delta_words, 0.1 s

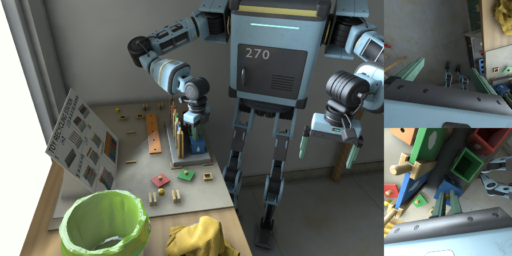R 23 664 984, 1 100 0, 58 0 82, 12. L 368 503 642, 0 100 0, -94 0 35, 110. Base. Camera 771, 0 54 84, 100 -1 0

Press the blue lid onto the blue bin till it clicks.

R down 3 tipaway 0 open 14 L up 1 near 1 B500500500
